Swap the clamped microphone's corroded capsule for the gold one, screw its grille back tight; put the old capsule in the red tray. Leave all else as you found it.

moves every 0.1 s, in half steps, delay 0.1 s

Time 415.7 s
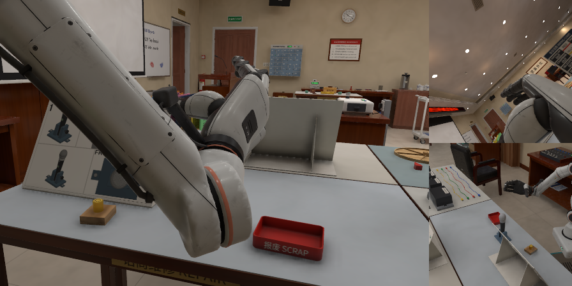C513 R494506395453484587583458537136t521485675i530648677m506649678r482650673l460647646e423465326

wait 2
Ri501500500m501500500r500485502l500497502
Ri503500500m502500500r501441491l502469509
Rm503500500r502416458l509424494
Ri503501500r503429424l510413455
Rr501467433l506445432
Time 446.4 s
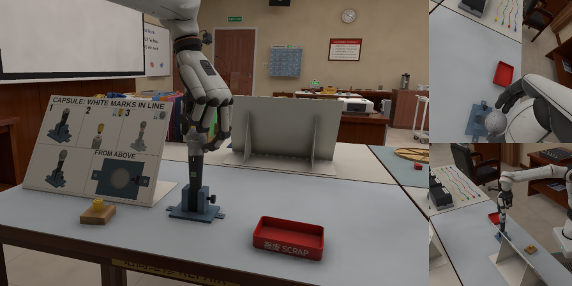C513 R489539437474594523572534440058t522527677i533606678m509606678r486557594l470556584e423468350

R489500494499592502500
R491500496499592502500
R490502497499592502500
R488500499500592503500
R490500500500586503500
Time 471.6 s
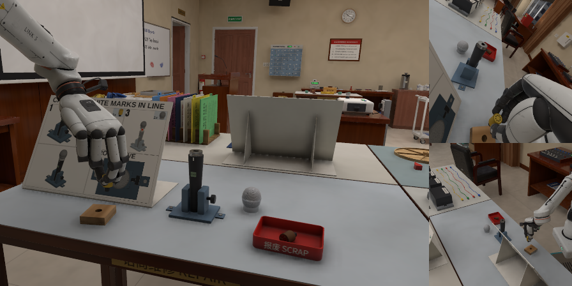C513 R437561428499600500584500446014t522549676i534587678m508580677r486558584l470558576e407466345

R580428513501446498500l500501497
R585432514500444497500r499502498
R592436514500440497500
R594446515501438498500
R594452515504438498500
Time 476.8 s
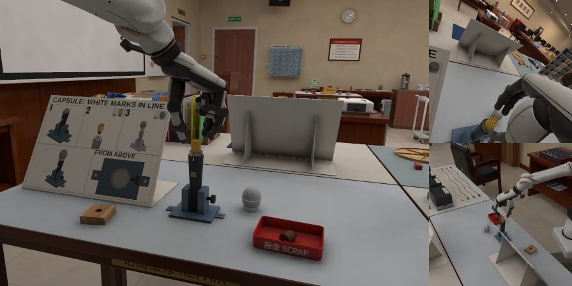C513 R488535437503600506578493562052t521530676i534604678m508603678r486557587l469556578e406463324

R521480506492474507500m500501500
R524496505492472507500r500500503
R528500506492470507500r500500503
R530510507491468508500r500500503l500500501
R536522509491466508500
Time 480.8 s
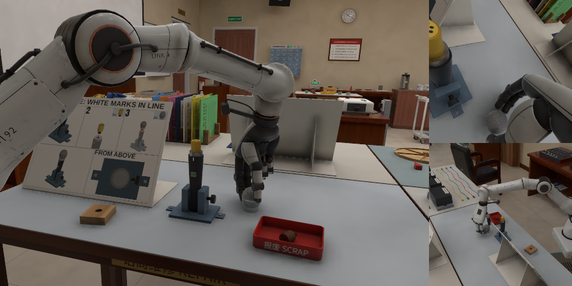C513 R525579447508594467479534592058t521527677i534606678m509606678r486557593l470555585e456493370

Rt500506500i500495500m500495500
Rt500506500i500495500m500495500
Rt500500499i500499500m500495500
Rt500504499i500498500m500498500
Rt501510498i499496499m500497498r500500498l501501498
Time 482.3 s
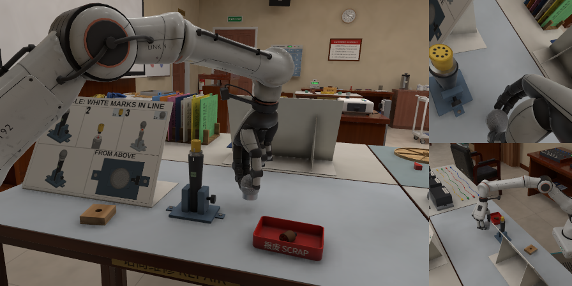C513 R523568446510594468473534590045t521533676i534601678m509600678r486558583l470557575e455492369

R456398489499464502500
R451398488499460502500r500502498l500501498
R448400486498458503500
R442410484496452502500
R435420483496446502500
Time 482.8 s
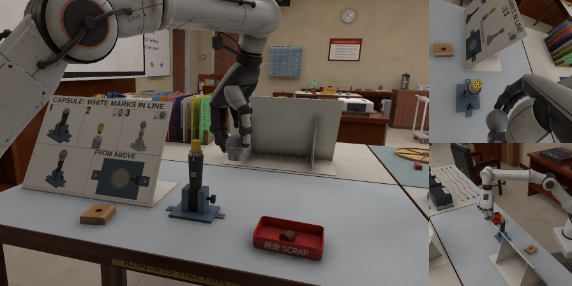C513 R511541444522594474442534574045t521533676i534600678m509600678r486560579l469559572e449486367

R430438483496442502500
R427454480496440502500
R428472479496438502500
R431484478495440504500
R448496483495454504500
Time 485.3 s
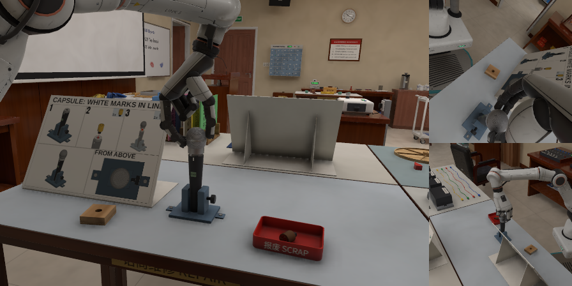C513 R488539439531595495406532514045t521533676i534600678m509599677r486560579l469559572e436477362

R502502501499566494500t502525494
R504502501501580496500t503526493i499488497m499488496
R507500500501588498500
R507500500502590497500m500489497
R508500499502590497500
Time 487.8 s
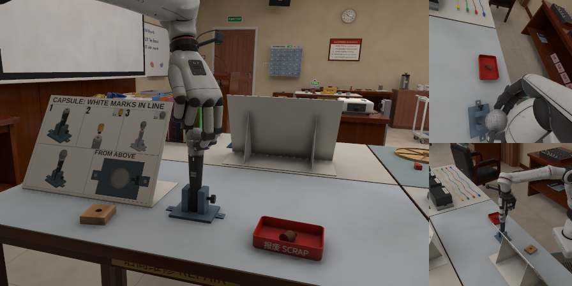C513 R488539438486594531544534417044t522534677i534600678m509598677r486561579l469559572e424470354

R491500498500588503500
R491500498500586503500
R493500500500570503500
R496500499500548503500
R497500498502524504500
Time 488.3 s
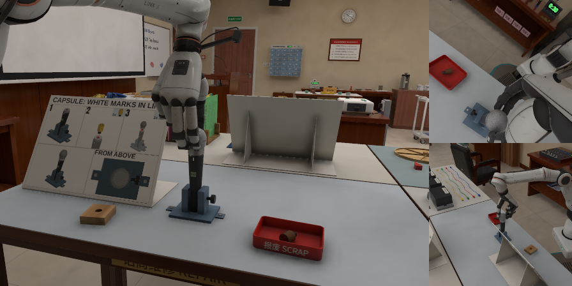C513 R487539438511594532474534410044t522533677i534599678m509598677r486561579l469559572e429474361

hold
hold
R498498496t500517496i499492498m500493498
R499498492500496500500t500504500i500498500m500498500
R499498492500494500500t500499500i500501500m500501500
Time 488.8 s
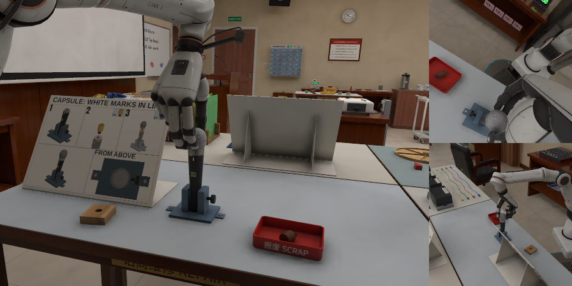C513 R487539438512594532468534412045t521532677i534599678m509598677r486561579l469559572e430474362

R499498494500492500500i500502500m500502500
R501500496500490500500t500500499i500503500m500504500
R502500497500484500500t500500499i500504500m500504500
R504498498502466501500t499497499i500505500m500505500r500499502l500499502
R505498496502446501500m500504500r500499505l501497507
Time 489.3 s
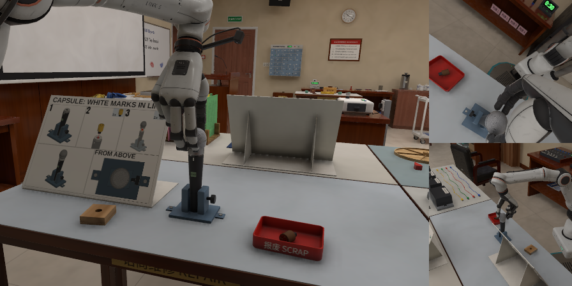C513 R487539437508594533478534409053t522528677i534602678m509602677r486561580l469559572e430474361

R508498496500428500500t499499500r500498505l501498505
R508496499498414499500r500497509l502497505
R510496500498408499500t500501500m500501500r500498507l501499506
R509496502500406500500r500499507
R508496503501406498500l500501504
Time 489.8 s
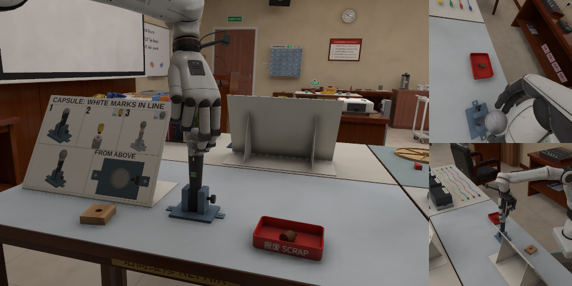C513 R488539437483594529546534418057t521527676i534605678m509605677r486557590l470555581e426471356

R508498503501404498500r500500503l500500502
R506498505501408498500
R505496506501408498500
R502496507503406500500
R500496507503404500500
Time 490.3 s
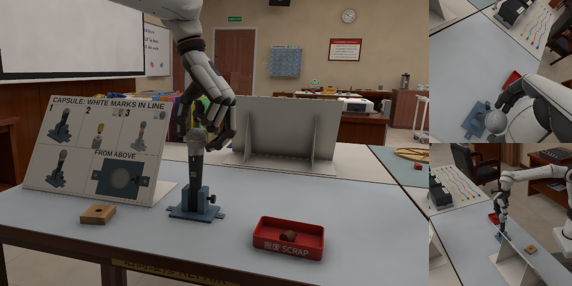C513 R489539438466594504593535485057t521527676i534605678m509606678r486557594l470555584e423468349

R500498507503404500500
R497498508503408500500
R497496508503410500500
R495496506504416501500
R494498505504414501500
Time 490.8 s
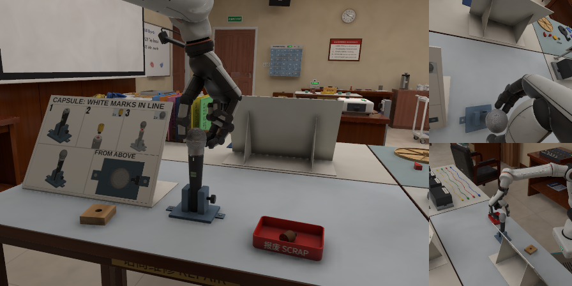C513 R489539439475594476570535562057t521527676i534605678m509606678r486557594l470555584e423468347

R493498502504416501500
R492498501502416501500
R492498501502416501500
R490498500500416503500
R491498498500414503500
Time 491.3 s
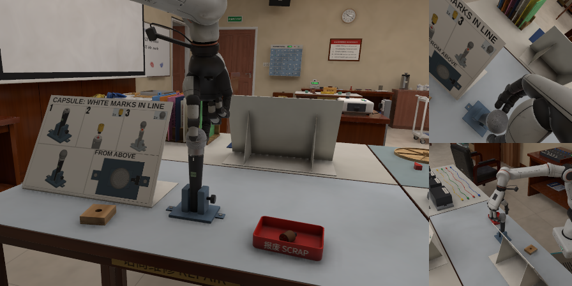C513 R488539439500594465504535594057t521527676i534605678m509606678r486557594l470555584e427469350

R492498497500418503500
R494498495499432504500
R495498496499450504500
R497498498500474503500
hold
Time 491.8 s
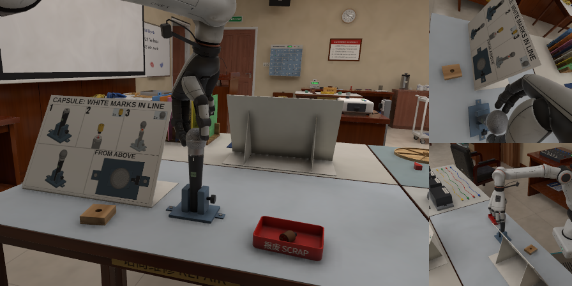C513 R487539439520594472448534578057t521527676i534605678m509606678r486557594l470555584e431472354

hold
hold
hold
R500500497t500501500
R501502496500502500500t500505500i500496500m500496500
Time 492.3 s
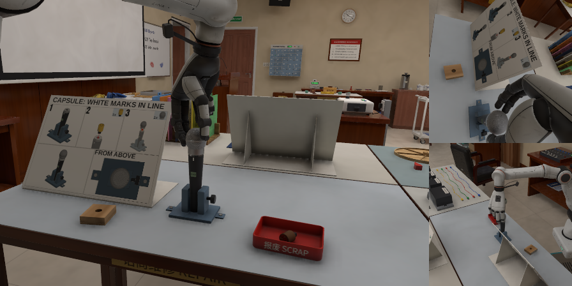C513 R487539439519594472447534578057t521527676i534605678m509606678r486557594l470555584e431472355

hold
R500498497500502500500t500504500i500496500m500496500
R498498499500502500500t500499500i500496500m500496500
R498498499500504500500m500496500
R498498499500506500500t501503500i499500500m500499500
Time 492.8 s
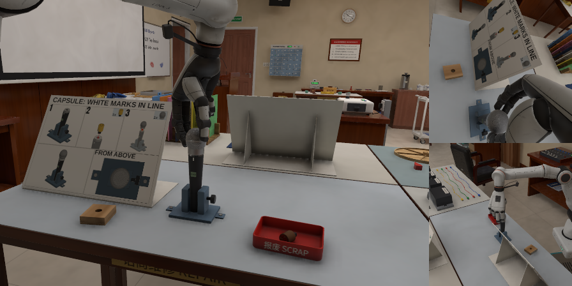C513 R488539439519594471449534579050t521530677i534600678m509601678r486557594l470555584e431472355

R500498497500510500500t501515498i499497500m500496499r500500497l501501498
R502498497500526500500t502523495i499491498m500492497r500500496l501501496
R504498498500544500500t502524494i499489497m500489496r500500496
R506500499501564498500t503524494i499487497m500487496r500500496l501501496
R507500500501578498500r499500496l501501497
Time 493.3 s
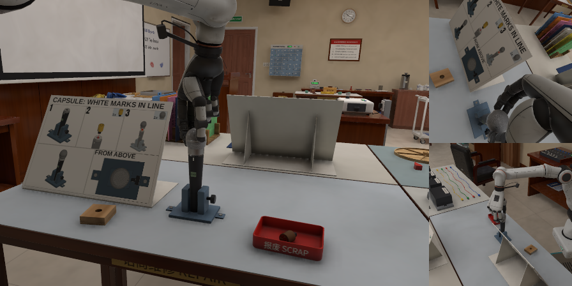C513 R488539439510594467471534589045t520533676i534599677m509600677r486557590l470556580e431471353

R508498499500584497500r499500496l501501497
R508498496501586496500r500501496l500501497
R508498493501586496500
R509498492500584497500r500501496l500501497
R509498492500584497500
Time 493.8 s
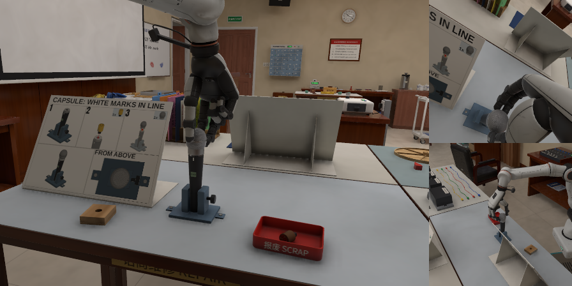C513 R488539439483594470544535583045t521533676i535599678m509600677r486558584l470558576e425468348

R507498490500584497500r499501496l500501497
R506498489500588497500
R504498488498590496500
R504498488497590498500t501524494r500502499
R502500487498590499500
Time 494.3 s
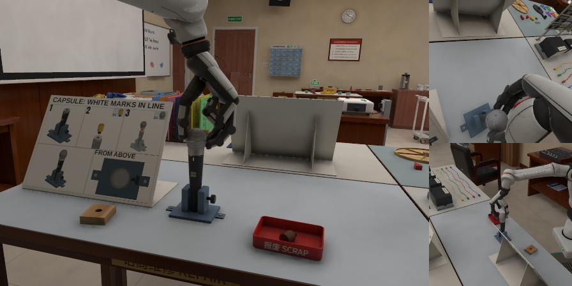C513 R489539438467594493591534523045t523533676i535599678m509599677r486559580l469559572e421467346

R500500487498590499500
R500498487497588500500
R498500489498588503500
R496500489499590502500
R493500490499588502500t500526494m499491497r499501499
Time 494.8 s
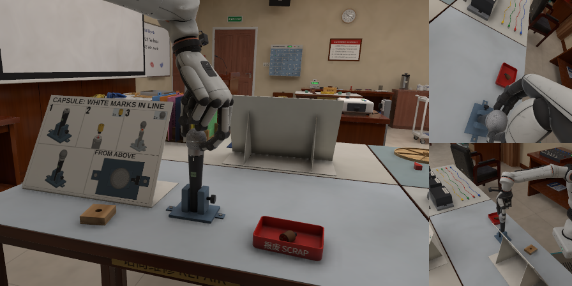C513 R488539438473594521577534446044t522532676i535598678m509597677r486560580l469559572e422468350

R493500490498590503500
R492500491498590503500
R490500493499590504500
R489500494500590503500
R490500497500590503500
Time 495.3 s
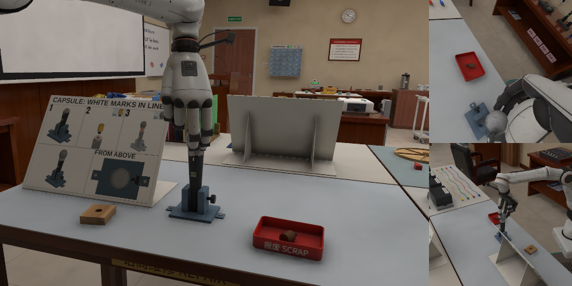C513 R488539437498594535510535407044t521531677i534597677m508597677r485561579l469559572e426471357

R490500497500590503500
R490500500502590504500
R490500500502590504500
R490500503502592504500
R492500504503578502500
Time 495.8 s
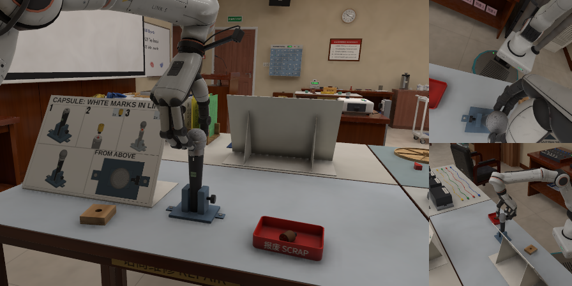C513 R487540438525594524436534432044t519531677i534596677m508597677r485561579l469559572e431475362

R493500502503562502500
R494500501503540502500
Rt505527494i498492498m500492498
hold
hold
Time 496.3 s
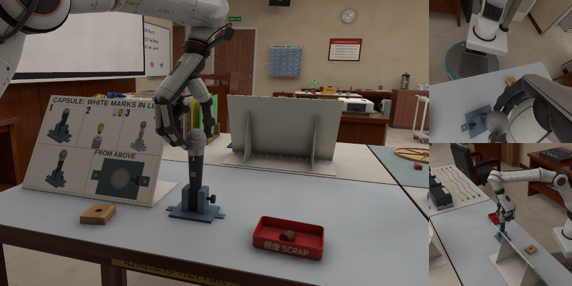C513 R487540438532594512414534463044t518531677i534596677m508597677r485561579l469559572e434476363

R497500498t504519496i499494498m500495498
R497500498502498501500t501506499i500498499m500498499
R497500498502496501500t500499500i500501500m500501500l500500501
R497498498502494501500t500499500i500501500l500500501
R498498499502490501500t500499500i500502500m500502500l501500500
R500500497500486500500t500499500i500503500m500503500l501500500
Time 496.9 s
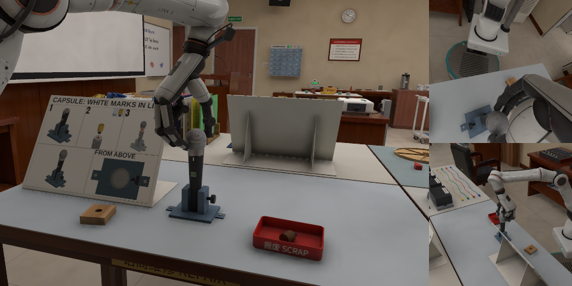C513 R487540438531594514415534461048t519528677i534597677m508598677r485561579l468559573e434476363

R501500496500470500500t500497499i500506500m500506500r500499502l501499502
R502498494500450500500t501498500i500506501r500498506l501498505
R502498494500430500500t502499500m501504501r501495507l500498504
R505498494500416500500t502501500i500502501m501502501r500498508l501498507
R508498493499410502500i500501500l501499506
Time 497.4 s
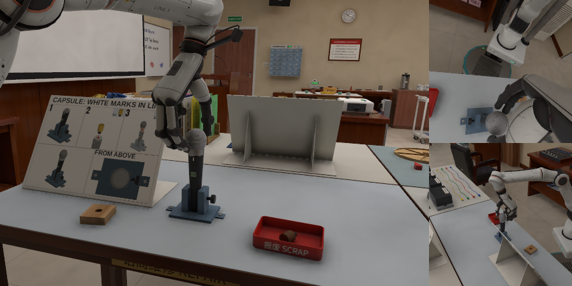C513 R487540437524594525435535433057t520526677i534604678m508604677r486558585l469557577e432475362

R509498494497410500500m500501500r500501505l501499506
R508500496498408499500r500500503
R507498498498408499500r500500503
R508496499498408499500l501500501
R509498502498410499500r500500502
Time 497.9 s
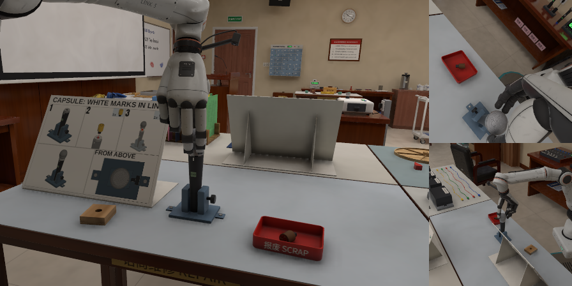C513 R488540437496594534509535407058t521527676i534605678m509606678r486557592l469556584e427472358

R509498502500410500500
R508496503501410498500
R508496503501410498500
R504496505501410498500
R504498505501408498500
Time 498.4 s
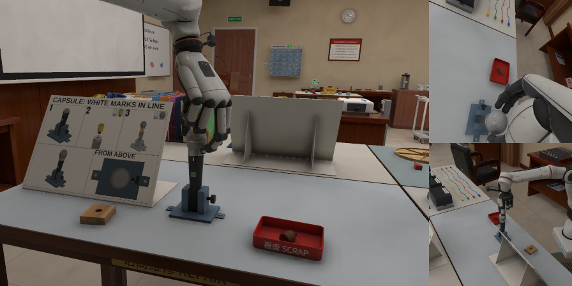C513 R488540437471594519576535445058t521527676i534605678m509606678r486557594l470556584e424469352

R502498507501410498500
R501496508503410500500
R500496507503410500500
R497498508503410500500
R495498506503410500500
